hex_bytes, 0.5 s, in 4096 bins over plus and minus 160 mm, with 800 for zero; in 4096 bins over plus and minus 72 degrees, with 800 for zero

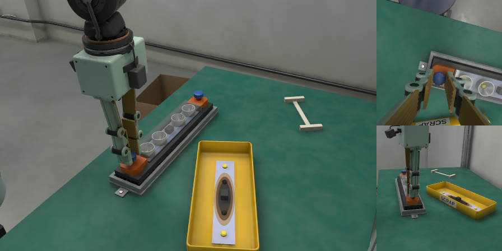R -152 483 608, 0 100 0, 40 0 92, 25. Camera 578, -2 57 82, 100 4 0

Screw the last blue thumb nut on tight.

8028077FA8047FFC4EE34
